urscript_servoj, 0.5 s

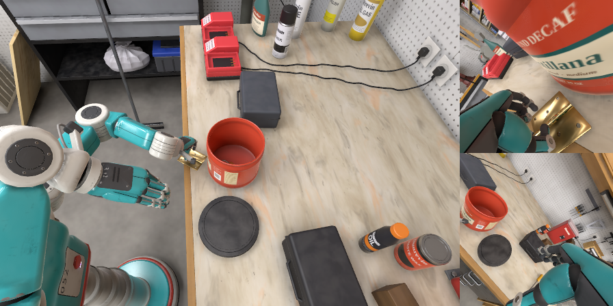R joints 150 -5 -80 52 -80 108 -120, 295 59 345, 0 0 -100, 100 0 0, 63, tips 10 -8 81, 14 69 82, 3 70 83, -8 70 80, -19 69 68. L joints 67 75 -62 112 46 -90 95, 358 319 26, 9 -5 -99, -51 -86 0, 12, tips 11 -16 73, 11 -46 73, 4 -29 49, -7 -27 43, -14 -26 39. Torso joints 351. Camera 397 -106 714, 10 52 -85, 99 -12 4
servoj([2.6263, -0.0874, -1.3990, 0.9084, -1.3942, 1.8771, -2.0905]) # right
rq_move(0) # right
set_thumb([0.010, -0.008, 0.081]) # right
set_index([0.014, 0.069, 0.082]) # right
set_middle([0.003, 0.070, 0.083]) # right
set_ring([-0.008, 0.070, 0.080]) # right
set_little([-0.019, 0.069, 0.068]) # right
servoj([1.1620, 1.3098, -1.0811, 1.9539, 0.8040, -1.5763, 1.6643]) # left
rq_move(207) # left
set_thumb([0.011, -0.016, 0.073]) # left
set_index([0.011, -0.046, 0.073]) # left
set_middle([0.004, -0.029, 0.049]) # left
set_ring([-0.007, -0.027, 0.043]) # left
set_little([-0.014, -0.026, 0.039]) # left
set_torso([0.351])

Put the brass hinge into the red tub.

servoj([1.0918, 1.2977, -1.1139, 1.9337, 0.7449, -1.5036, 1.7141]) # left
